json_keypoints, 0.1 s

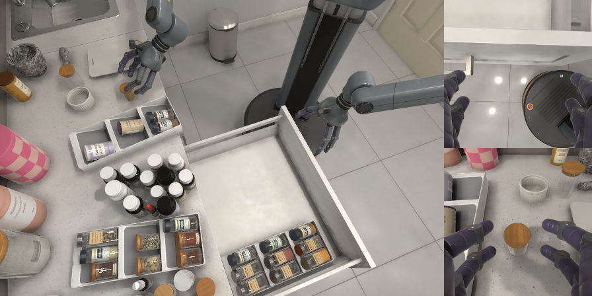R 574 -613 992, 59 -52 -62, -66 -75 0, 71, tips 22 -45 176, 22 45 176, -22 45 176, -22 -45 176. L 399 99 844, 24 -24 -94, -70 -71 0, 151, tips 22 88 176, 22 -88 176, -22 -88 176, -22 88 176. Camera 1009 -23 1755, -39 -18 -90, -42 91 0
{"right": {"points": [503.2, -550.8, 1066.5, 604.1, -578.8, 992.4, 544.4, -647.3, 992.6], "thumb": [22.1, -44.9, 176.2], "index": [22.1, 45.2, 176.0], "middle": [-22.1, 45.0, 175.8], "ring": [-22.1, -45.0, 175.8]}, "left": {"points": [370.4, 127.8, 957.2, 338.8, 37.8, 844.7, 459.4, 159.5, 844.0], "thumb": [22.1, 87.6, 175.9], "index": [22.1, -87.7, 175.9], "middle": [-22.1, -87.7, 175.9], "ring": [-22.1, 87.7, 175.9]}}

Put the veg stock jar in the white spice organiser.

{"right": {"points": [515.8, -560.8, 1051.2, 614.3, -591.7, 977.2, 559.7, -654.3, 977.3], "thumb": [22.1, -40.9, 176.1], "index": [22.1, 41.2, 176.0], "middle": [-22.1, 41.0, 175.8], "ring": [-22.1, -41.0, 175.9]}, "left": {"points": [370.5, 127.8, 957.1, 338.9, 37.8, 844.6, 459.4, 159.6, 843.9]}}
